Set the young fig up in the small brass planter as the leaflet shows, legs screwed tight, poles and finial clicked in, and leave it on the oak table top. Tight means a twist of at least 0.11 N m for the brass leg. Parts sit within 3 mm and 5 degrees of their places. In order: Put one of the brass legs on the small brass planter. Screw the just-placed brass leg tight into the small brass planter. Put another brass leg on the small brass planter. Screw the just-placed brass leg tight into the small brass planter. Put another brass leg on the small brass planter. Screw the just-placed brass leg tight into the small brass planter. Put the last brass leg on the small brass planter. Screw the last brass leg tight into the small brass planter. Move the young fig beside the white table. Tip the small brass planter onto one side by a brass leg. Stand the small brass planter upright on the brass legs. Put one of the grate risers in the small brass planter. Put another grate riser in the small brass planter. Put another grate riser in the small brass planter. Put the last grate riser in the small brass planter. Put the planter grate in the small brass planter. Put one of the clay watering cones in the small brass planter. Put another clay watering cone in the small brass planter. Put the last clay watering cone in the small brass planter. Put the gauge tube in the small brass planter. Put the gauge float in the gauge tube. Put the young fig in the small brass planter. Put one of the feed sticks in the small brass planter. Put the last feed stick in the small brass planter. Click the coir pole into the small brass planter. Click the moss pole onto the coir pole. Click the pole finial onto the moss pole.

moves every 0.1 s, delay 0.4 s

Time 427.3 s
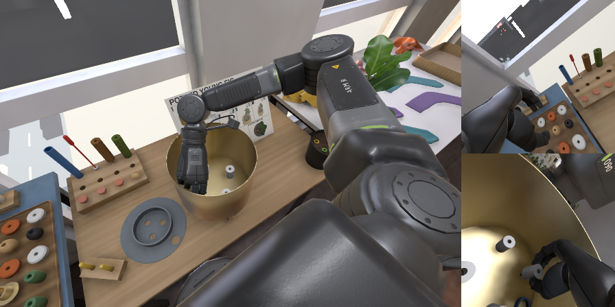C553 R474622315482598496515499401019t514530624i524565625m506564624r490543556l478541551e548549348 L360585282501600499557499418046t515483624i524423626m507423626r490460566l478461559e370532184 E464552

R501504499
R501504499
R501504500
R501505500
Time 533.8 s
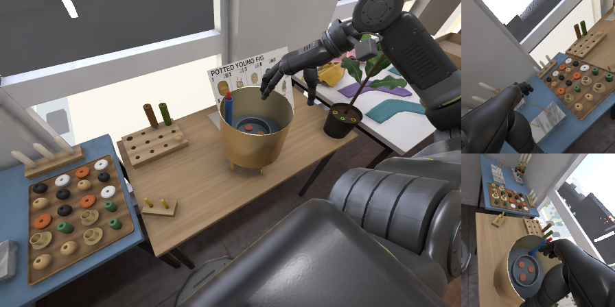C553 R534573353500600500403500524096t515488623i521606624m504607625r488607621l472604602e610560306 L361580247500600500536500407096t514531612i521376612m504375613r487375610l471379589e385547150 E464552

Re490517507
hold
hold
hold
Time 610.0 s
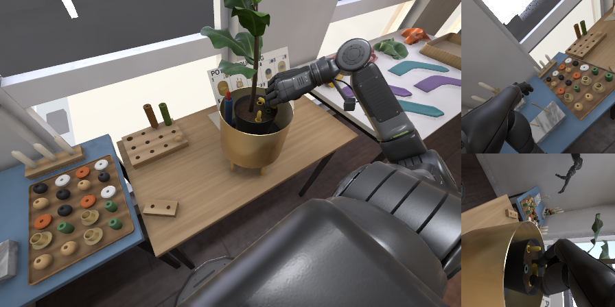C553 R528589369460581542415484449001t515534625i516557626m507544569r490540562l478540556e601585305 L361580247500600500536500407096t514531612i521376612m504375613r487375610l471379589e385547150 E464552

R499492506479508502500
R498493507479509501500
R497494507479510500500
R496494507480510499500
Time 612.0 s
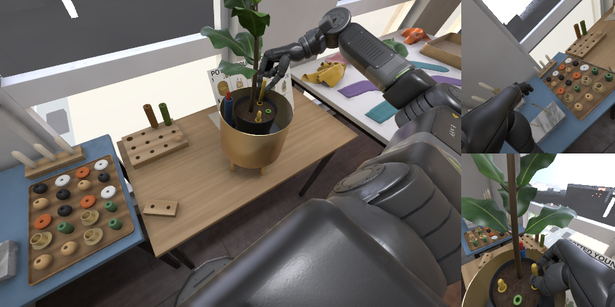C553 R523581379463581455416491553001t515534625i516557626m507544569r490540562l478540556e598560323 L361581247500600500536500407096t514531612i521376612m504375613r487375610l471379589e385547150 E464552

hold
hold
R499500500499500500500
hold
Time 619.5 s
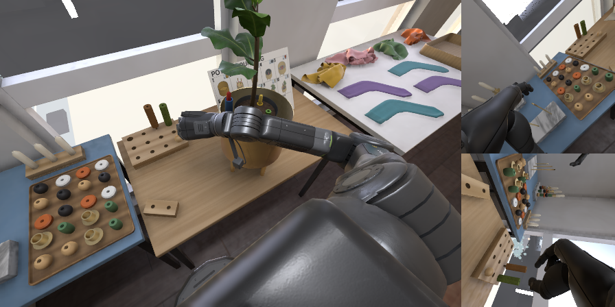C553 R466604357464558573407487465010t515529624i515565626m506544574r490540566l479539559e581591322 L361581247500600500536500407096t514531612i521376612m504375613r487375610l471379589e385547150 E464552

Rt500470501i504530500m498525543
Rt500469498i506531497m497557542
Rt501476496i506519497m501552524
Rt500487497i505510498m502535506
Rm502514500
hold
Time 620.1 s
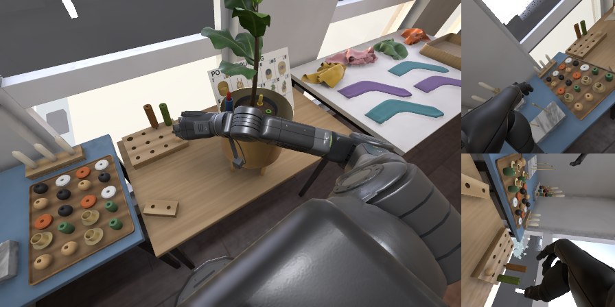C553 R466604357464558573407487465067t515500626i519596626m504570620r490540566l479539559e581591322 L361581247500600500536500407096t514531612i521376612m504375613r487375610l471379589e385547150 E464552

hold
B500508503
B500521509
B500535516
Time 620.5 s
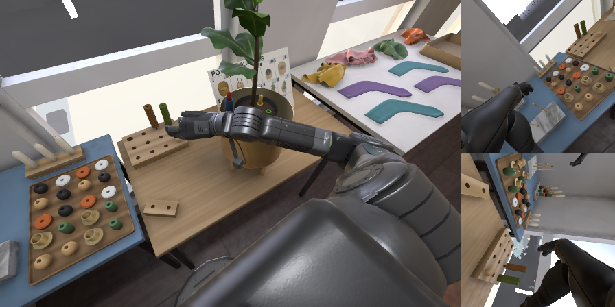C553 R466604357464558573407487465096t515487623i524606624m506606625r490540566l479539559e581591322 L361581247500600500536500407096t514531612i521376612m504375613r487375610l471379589e385547150 E464552

R494498496 B500542519
B500541518
B501531513
B501517507
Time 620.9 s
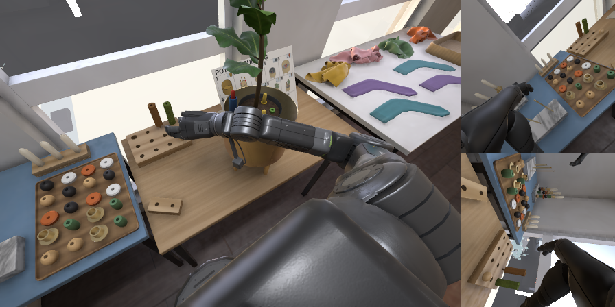C554 R465605356464558573407486465096t515487623i524606624m506606625r490540566l479539559e578591321 L360580246500600499536500407096t515531612i521376612m504375613r487375610l471379589e383547148 E464552

hold
hold
hold
hold
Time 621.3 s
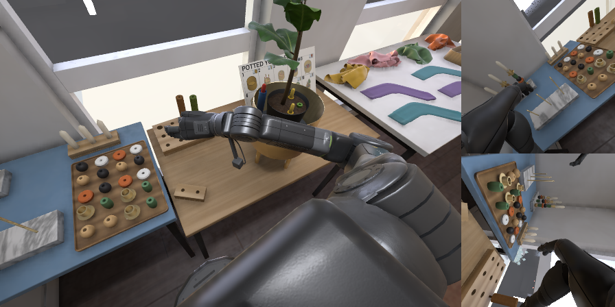C553 R466604358465558574407488465096t515487623i524606624m506606625r490540566l479539559e584592324 L361582248501600500536500407096t514531612i521376612m504375613r487375610l471379589e389547153 E464552

hold
hold
hold
hold
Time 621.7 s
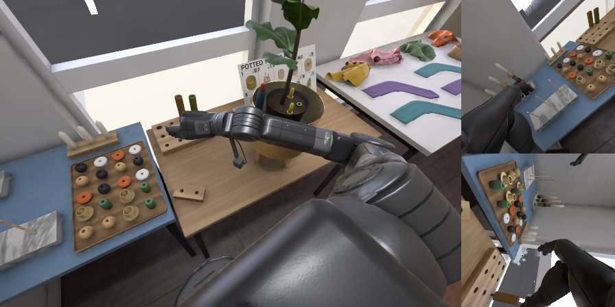C553 R466605357464558573407487465096t515487623i524606624m506606625r490540566l479539559e580591321 L361580247500600500536500407096t515531612i521376612m504375613r487375610l471379589e384547149 E464552

hold
hold
hold
hold
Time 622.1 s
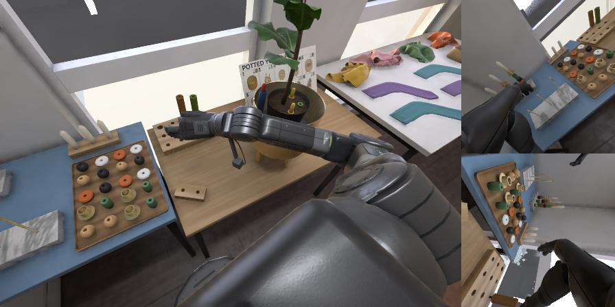C553 R466604357464558573407487465096t515487623i524606624m506606625r490540566l479539559e581591322 L361581247501600500536500407096t515531612i521376612m504375613r487375610l471379589e386547150 E464552

hold
hold
hold
hold
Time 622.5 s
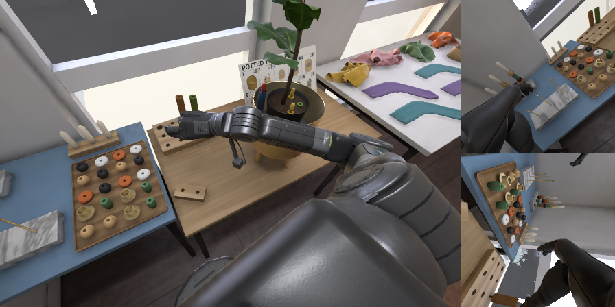C553 R466604357464558573407487465096t515487623i524606624m506606625r490540566l479539559e580591322 L361581247500600500536500407096t515531612i521376612m504375613r487375610l471379589e385547150 E464552

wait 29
R497503507501501500500t500510502i500493501m500496500
R493507516502504499500t500515502i500487501m500490500
R487514530503507498500t500515501i500486501m500488500
R481520541504510498500t500510500i500489500m500488500
R477524548506512498500t500509500i500489500m501488500
R476525551506514498500t500505500i500496500m501489500
R475525551506515497500t500505500i500496500m500495500
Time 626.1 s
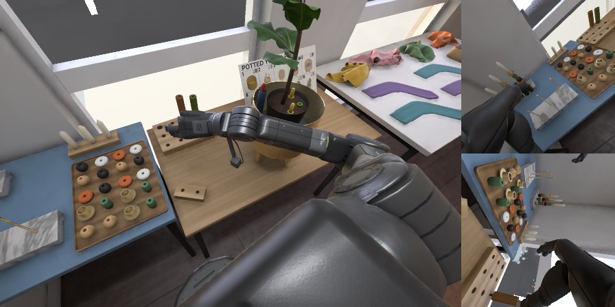C553 R464606362468557576406488468082t515499625i524595626m506599625r490540566l479539559e575595323 L361581247500600500536500407096t515531612i521376612m504375613r487375610l471379589e385547150 E464552

R474526552507516497500t500501500i500499500m499500500
R474526552507517497500t500510499i499494499m500496499r500500499l500500499
R475525551506517498500t500499500i500500499m500499500r500500501l500499500
R478523548506515498500t501509499i500495500m500494499r500500499l500500499
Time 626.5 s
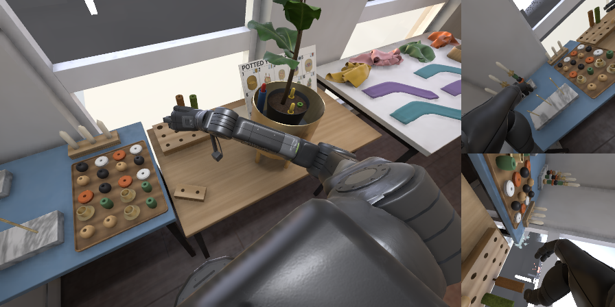C553 R456615379481552583402493482060t515509625i524584626m507585625r490540566l479539559e562603323 L361581247500600500536500407096t515531612i521376612m504375613r487375610l471379589e386547150 E464552

R482521543505513498500t500497500i500501500m500500501r500500501l500500501
R490516532503508498500
R497510521
R502504510m500501500
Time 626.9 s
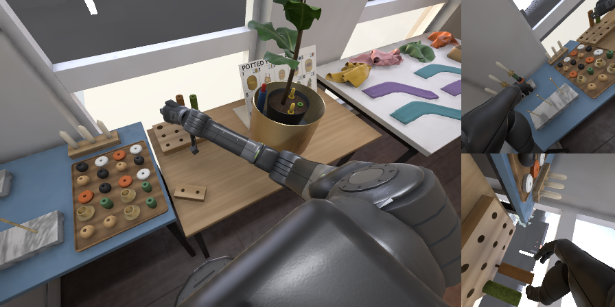C553 R445627404507544589400498509052t515514625i523581625m506582625r490540566l479539559e530608320 L361581247500600500536500407096t515531612i521376612m504375613r487375610l471379589e386547150 E464552

hold
hold
R501499500
hold
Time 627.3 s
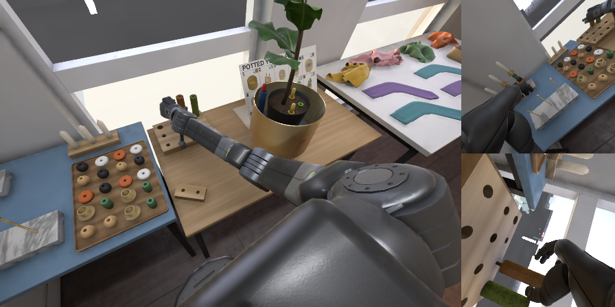C553 R442633416517541590402500518054t515512624i523581625m506581626r490540566l479539560e519605321 L361581247501600500536500407096t515531612i521376612m504375613r487375610l471379589e386547150 E464552

R502501505
R503504512
R504507518
R504507519500501501500
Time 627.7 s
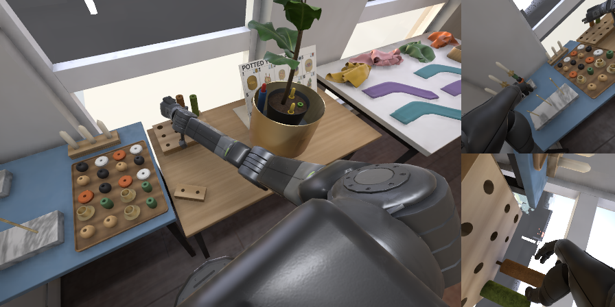C553 R442633416516541590402500518054t515512624i523581625m506582626r490540566l479539560e519605321 L361581247501600500536500407096t515531612i521376612m504375613r487375610l471379589e386547150 E464552

R503505515 L501499500
hold
R502500502
hold
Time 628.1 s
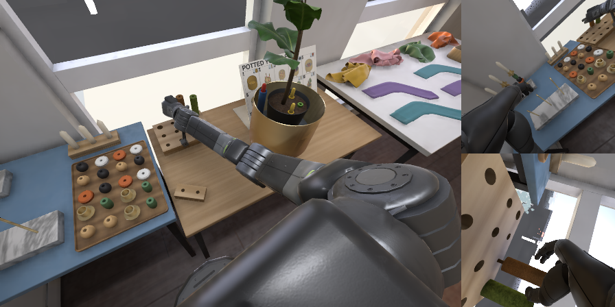C553 R443635421517541590402500518054t515512624i523581625m506582626r490540566l479539560e515601323 L361581247501600500536500407096t515531612i521376612m504375613r487375610l471379589e386547150 E464552

R502500500
Rt500501500m500499500
Rt500506500i500494501m500493500
Rt500512500i500488501m500488500
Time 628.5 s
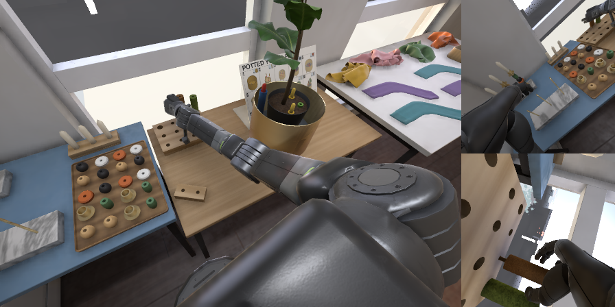C553 R443636424517541590402499519054t515512624i523581625m506582626r490540566l479539560e514600323 L361581247501600500536500407096t515531612i521376612m504375613r487375610l471379589e386547150 E464552

Rt500512500i500488500m500487500
Rt500511500i500488500m500487500
Rt500510500i500488500m500488500
Rt500500499i500499500m500499499
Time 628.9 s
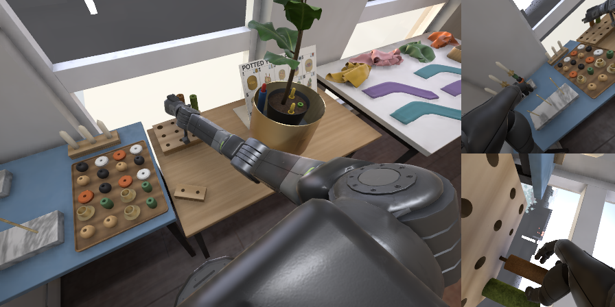C553 R443637424517541590402499519047t515516624i523578626m506578626r490540566l479539560e514600323 L361581247501600500536500407096t515531612i521376612m504375613r487375610l471379589e386547150 E464552

Rt501510497i499498498m500497497r500500498l500500498
Rt502519494i499494497m500494496r500500497
Rt502523494i499491497m499490496l501500497
Rt502521494i499490497r500500497
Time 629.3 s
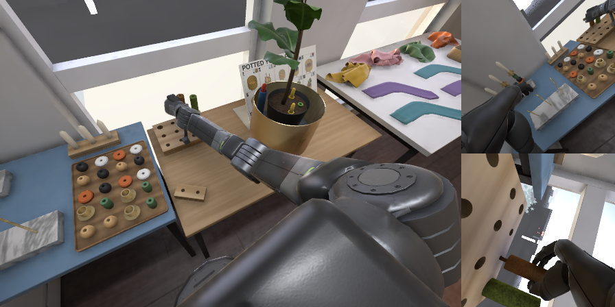C553 R443636424517541590402499519027t515523626i524566627m506565627r490540566l479539560e514600323 L361581247501600500536500407096t515531612i521376612m504375613r487375610l471379589e386547150 E464552

Ri499489497m499489496r500500497l501501497
Rt502521494m500489496
Rr500500497l500500498
Rl500500498
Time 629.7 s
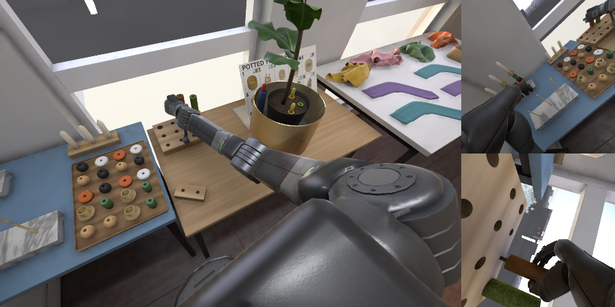C553 R443637424517541590402499519026t515525624i524567625m506566625r490540564l479539558e514600323 L361581247501600500536500407096t515531612i521376612m504375613r487375610l471379589e386547150 E464552

Rr499500497l500500498
hold
Rr500501498l500501498
hold
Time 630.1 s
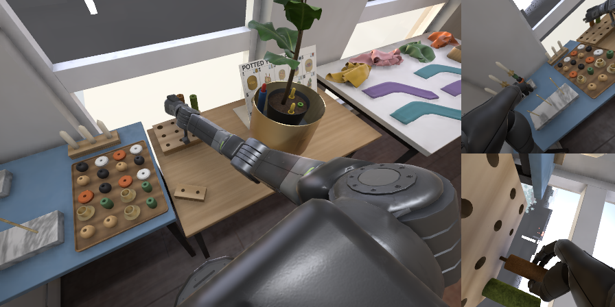C553 R443637424517541590402499519026t515525624i524567625m506566625r491540560l479540554e514600323 L361581247501600500536500407096t515531612i521376612m504375613r487375610l471379589e386547150 E464552

hold
Ri498489497r499501499l500501499
R501496500
R501493500
R501488500r500502499
R501484500
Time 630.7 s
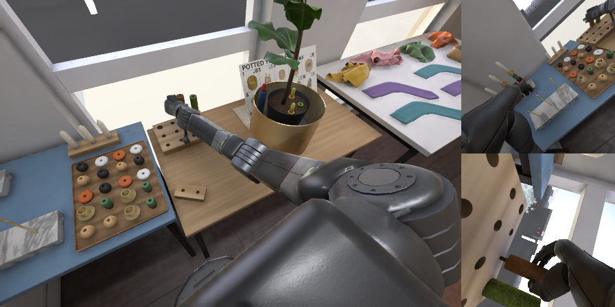C553 R443637424517541590402499519026t515525624i524567625m506566625r490541557l478541551e514600323 L361581247501600500536500407096t515531612i521376612m504375613r487375610l471379589e386547150 E464552

R501482499
R501482500
R501487500
hold
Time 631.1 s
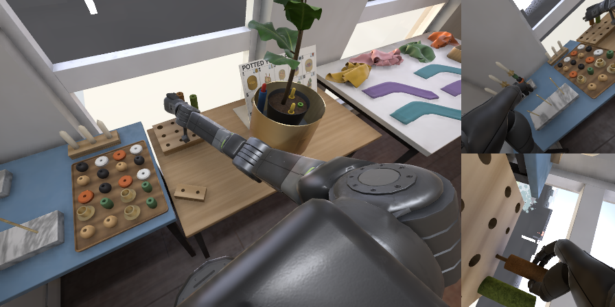C553 R443632424517541590402499519026t515525624i523567625m506566625r490543556l478542551e516600324 L361581247501600500536500407096t515531612i521376612m504375613r487375610l471379589e386547150 E464552

hold
hold
hold
hold
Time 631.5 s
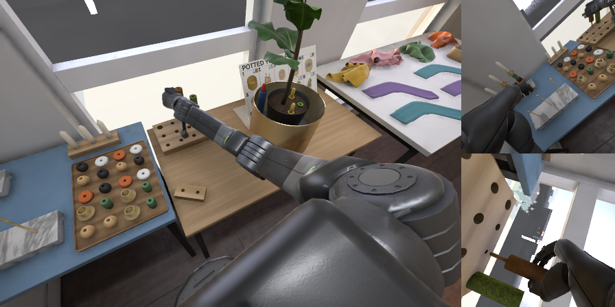C553 R443627424517541590402499519026t515525624i523567625m506566625r490543555l478542551e517599326 L361581247501600500536500407096t515531612i521376612m504375613r487375610l471379589e386547150 E464552

R502498499
hold
R502499500
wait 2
R502498500
R504492497500500499500
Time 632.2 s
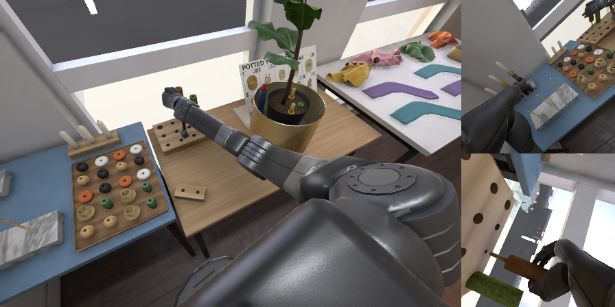C553 R444627423517541590402499519026t515525624i523567625m506566625r490543555l478542551e518600325 L361581247501600500536500407096t515531612i521376612m504375613r487375610l471379589e386547150 E464552

R509485491499501499500
R519479478496502498500
R529476465493502497500
R537477456492500497500
R540479451491497497500
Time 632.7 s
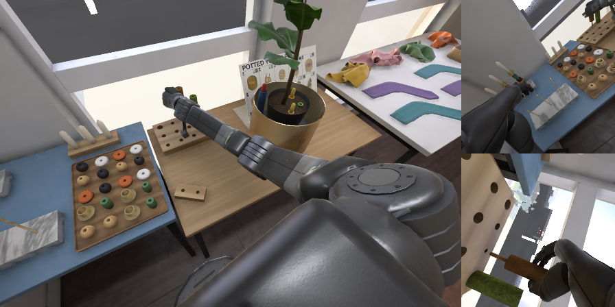C553 R445625423517541590402500519026t515525624i523567625m506566625r490543555l478542551e521600326 L361581247501600500536500407096t515531612i521376612m504375613r487375610l471379589e386547150 E464552

R541483449491493498500
R541485449492489498500
R541487449493486498500
R541487448492484499500
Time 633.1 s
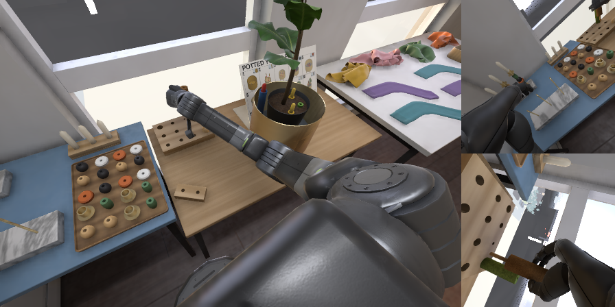C553 R457617407519548585402505519026t515525624i523567625m506566625r490543555l478542551e539605324 L361581247501600500536500407096t515531612i521376612m504375613r487375610l471379589e386547150 E464552

R541488449492483499500
R541488450493482499500
R541487454494482499500
R540485460495484499500
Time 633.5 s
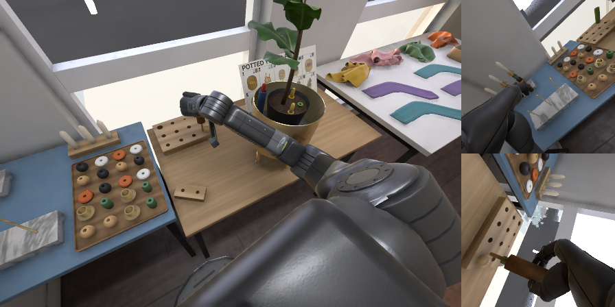C553 R472611385506557582400509501026t515525624i523567625m506566625r490543555l478542551e565602321 L361581247501600500536500407096t515531612i521376612m504375613r487375610l471379589e386547150 E464552

R533485470496488500500
R524487480497491500500e536444490
R518489486498493500500e524467486
R517489489498494501500e517492479
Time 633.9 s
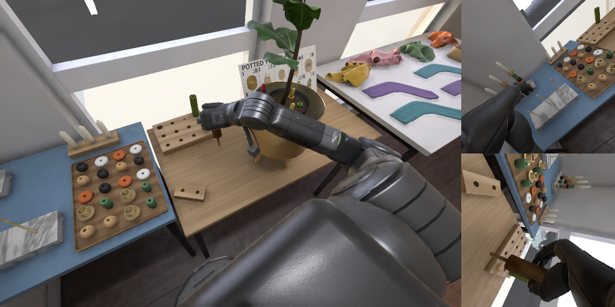C553 R488606365487564576404509475026t515525624i523567625m506566625r490543555l478542551e594582317 L361581247501600500536500407096t515531612i521376612m504375613r487375610l471379589e385547150 E464552

R518489490498495501500e513512473
R523486490499495500500e509530466
R536477486500493501500e507544450
R548469484500491503500e505542443
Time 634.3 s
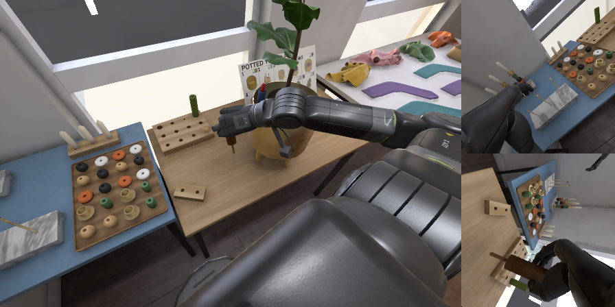C553 R497602357478566572407508464026t515525624i523567625m506566625r490543555l478542551e604568313 L361581247500600500536500407096t515531612i521376612m504375613r487375610l471379589e385547150 E464552

R553463487500492504500e502530452
R552460493501494504500
R551459499501495505500
R551459504502496505500
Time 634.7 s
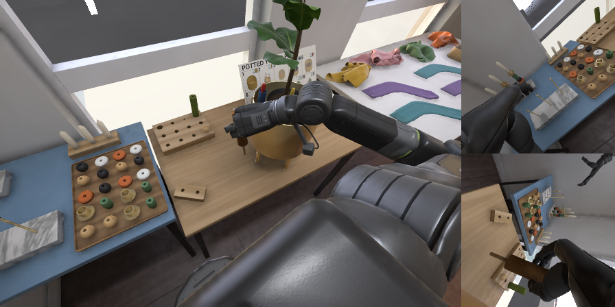C553 R507595351471567569411506455026t515525624i523567625m506566625r490543555l478542551e608578298 L361581247501600500536500407096t515531612i521376612m504375613r487375610l471379589e385547150 E464552

R552458508502497506500
R550461512503498506500
R547464520505498507500e501492513
R540471530507498506500t501521494e502489517
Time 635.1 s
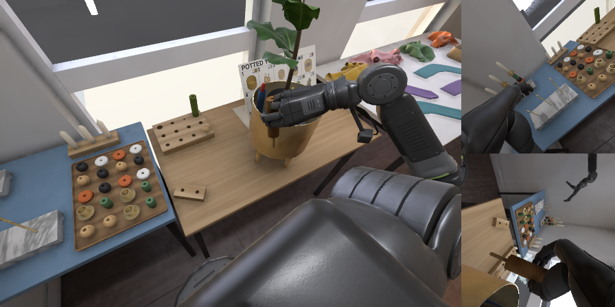C553 R528579346459563566415501447026t515525624i523567625m506566625r490543555l478542551e608588283 L361581247500600500536500407096t515531612i521376612m504375613r487375610l471379589e385547150 E464552

R525484541508498505500e500490521
R511499549509499504500e497493521
R501510551510500504500e496496518
R498516544509500503500
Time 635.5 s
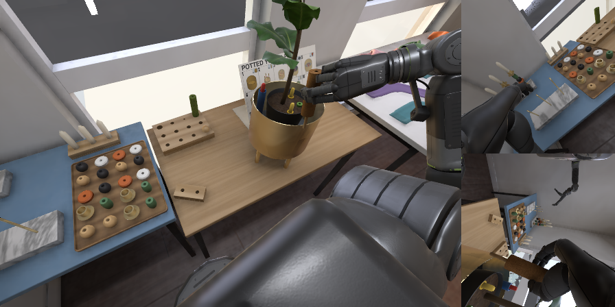C553 R551561352450554568418496442026t515525624i523567625m506566625r490543555l478542551e608587287 L361581247500600500536500407096t515531612i521376612m504375613r487375610l471379589e385547150 E464552

R497517528
R498515513502501500500
hold
R499503501
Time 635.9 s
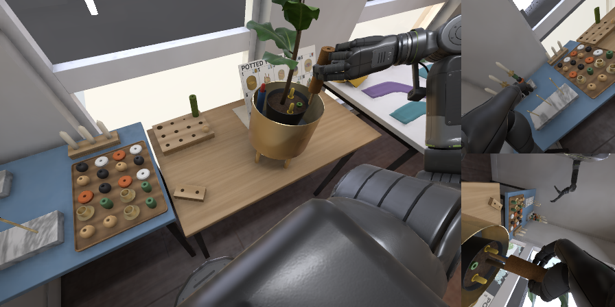C553 R555561371445541573420499440026t515525624i523566625m506566625r490543555l478542551e606585294 L361581247500600500536500407096t515531612i521376612m504375613r487375610l471379589e385547150 E464552

R499500501
hold
R499500501500500500500
hold
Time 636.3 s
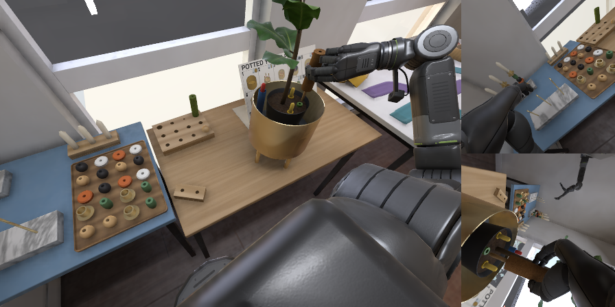C553 R555566376445539574420500440026t515525624i523566625m506566625r490543555l478542551e606586294 L361580247500600500536500407096t515531612i521376612m504375613r487375610l471379589e385547150 E464552

hold
R497502501
R496504501499500501500
R497503501
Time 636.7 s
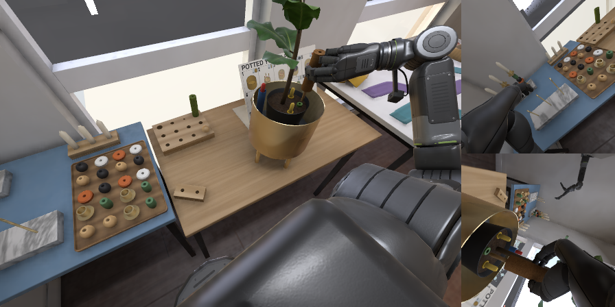C553 R555566376445538574420501440026t515525624i523566625m506566625r490543555l478542551e606586294 L361581247500600500536500407096t515531612i521376612m504375613r487375610l471379589e385547150 E464552

hold
hold
hold
hold
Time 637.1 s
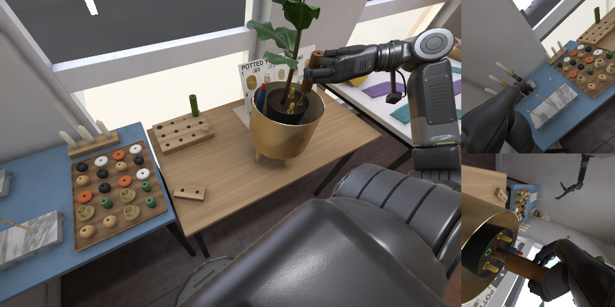C553 R554567376445539574420500440026t515525624i523566625m506566625r490543555l478542551e605587294 L361581247500600500536500407096t515531612i521376612m504375613r487375610l471379589e385547150 E464552

R498500501
hold
R498500501
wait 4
R501500500
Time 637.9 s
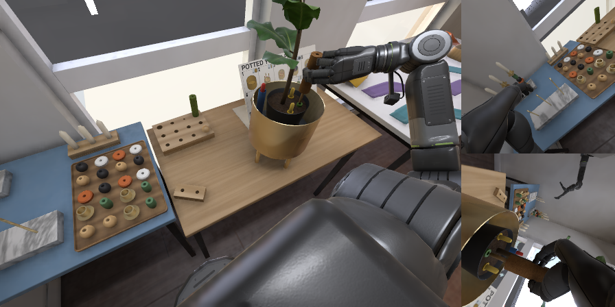C553 R554567376445538574420499440026t515525624i523566625m506566625r490543555l478542551e605587294 L361581247500600500536500407096t515531612i521376612m504375613r487375610l471379589e385547150 E464552

R501502500
R500504501
R499505501
R499505501
R499505501
R499505501
R499504500
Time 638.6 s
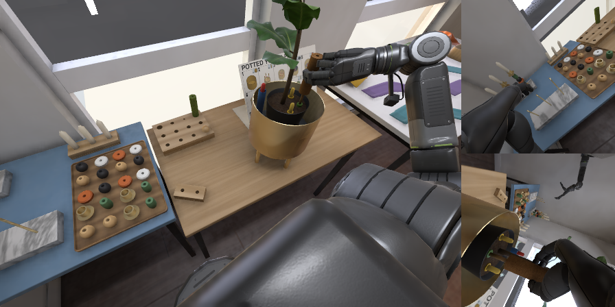C553 R554569376445539574420499440026t515525624i523566625m506566625r490543555l478542551e605588293 L361581247500600500536500407096t515531612i521376612m504375613r487375610l471379589e385547150 E464552

R499504500
R499505501
R499505501
R499505501
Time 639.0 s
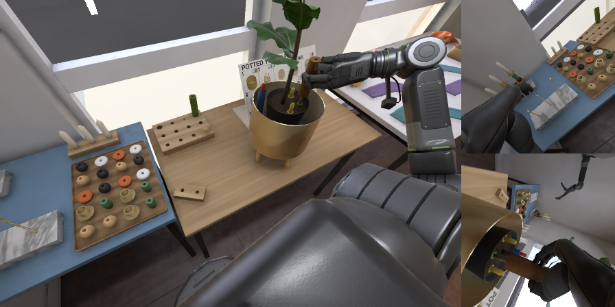C553 R554571376445539574420499440026t515525624i523566625m506566625r490543555l478542551e605588293 L361581247500600500536500407096t515531612i521376612m504375613r487375610l471379589e385547150 E464552

R499505501
R499505501
R499505500e501500496
R499505500
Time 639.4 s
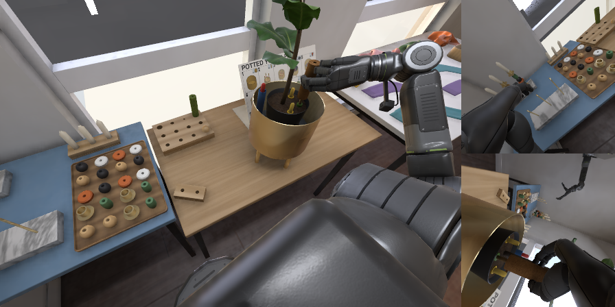C553 R554573376445538574420499440026t515525624i523566625m506566625r490543555l478542551e604590292 L361581247500600500536500407096t515531612i521376612m504375613r487375610l471379589e385547150 E464552

R499505501
R500505501
R500505501
hold
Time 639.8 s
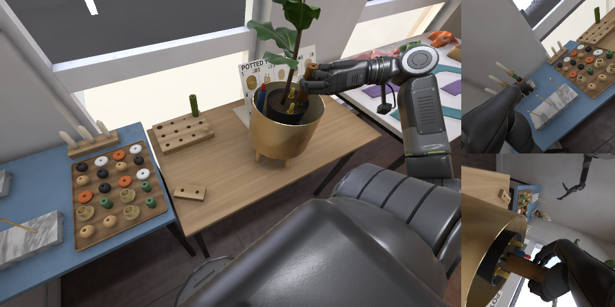C553 R554576376445538574420499440026t515525624i523566625m506566625r490543555l478542551e604590291 L361581247500600500536500407096t515531612i521376612m504375613r487375610l471379589e385547150 E464552

R499501501
hold
hold
R499500500t503527491i499486496m499488496
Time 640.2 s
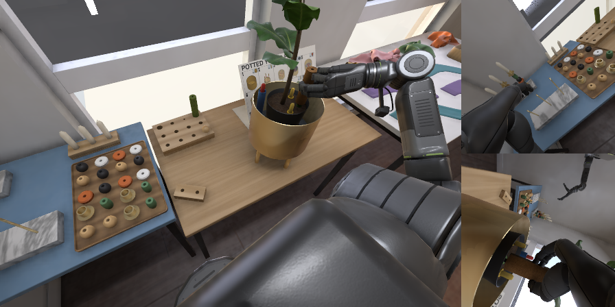C553 R554578376445538574420499440026t515525624i523566625m506566625r490543555l478542551e604591290 L361581247500600500536500407096t515531612i521376612m504375613r487375610l471379589e385547150 E464552

R499502500t504532488i498484495m499485494
R499503501
R499504501
R499504501
R499504500
R499504501
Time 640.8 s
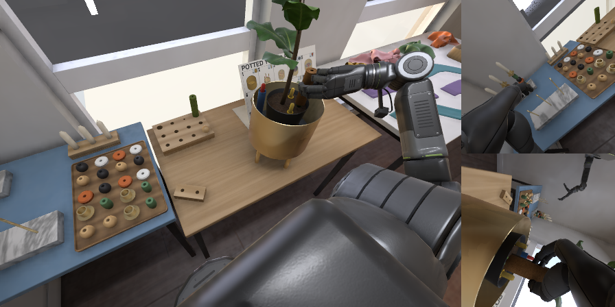C553 R554579376445539574420499440025t515526624i524566625m506566625r490543555l478542551e604592290 L361581247500600500536500407096t515531612i521376612m504375613r487375610l471379589e385547150 E464552

R499506501
R499508502
R499510502
R499511502
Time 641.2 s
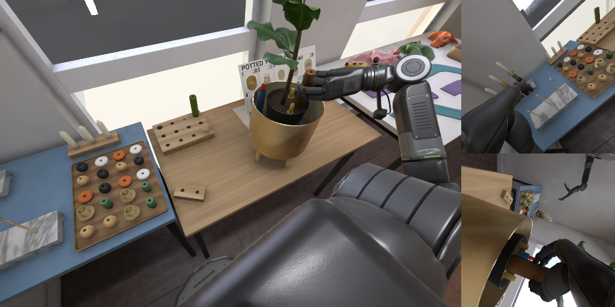C553 R554580376445538574420499441025t514526624i523566625m506566625r490543555l478542551e603592290 L361581247500600500536500407096t515531612i521376612m504375613r487375610l471379589e385547150 E464552

R499512502
R499512503t510531489
R500500502499500499500t508531489m500484493
hold
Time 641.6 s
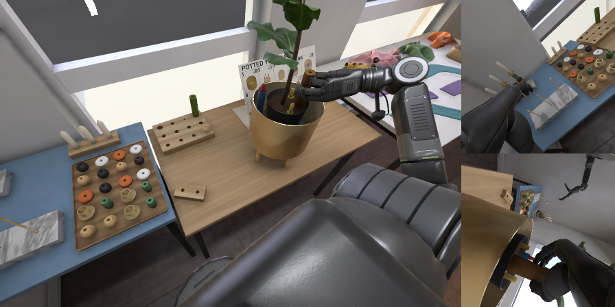C553 R554581376445537575420499441025t510526624i523566625m506566625r490543555l478542551e603593290 L361581247500600500536500407096t515531612i521376612m504375613r487375610l471379589e385547151 E464552

hold
hold
hold
hold
